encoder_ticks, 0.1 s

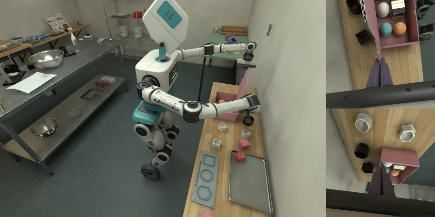R joints 92 24 -90 58 -55 70 -62, 601 -35 161, 0 64 -77, -100 0 0, 2. L joints 94 35 -77 48 94 -101 -75, 602 306 182, 0 -21 -98, -100 0 0, 2. Torso joints 337. Base. Camera 412 -918 852, -27 71 -65, 94 34 -3
3091,2326,1027,2710,1426,2849,1346,2,3122,2448,1169,2597,3121,897,1197,2,337,0,0,2048

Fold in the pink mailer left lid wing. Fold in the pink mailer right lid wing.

3103,2374,1007,2817,1397,2772,1457,3,3115,2482,1177,2664,3122,910,1296,3,337,0,0,2048
